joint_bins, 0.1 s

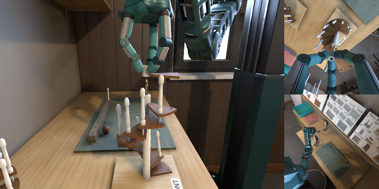R joints -53 52 89 -24 -100 -147, 452 435 297, 6 17 -98, -98 -17 -9, 12, tips 0 -14 152, 13 8 152, -12 7 152. Torso joints 721. Base. Camera 473 779 337, -3 -96 -28, -100 3 -1

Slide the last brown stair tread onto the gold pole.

128 126 128 128 130 129 1 128 127 128 129 129 129 127 128 128 128 128 128 128
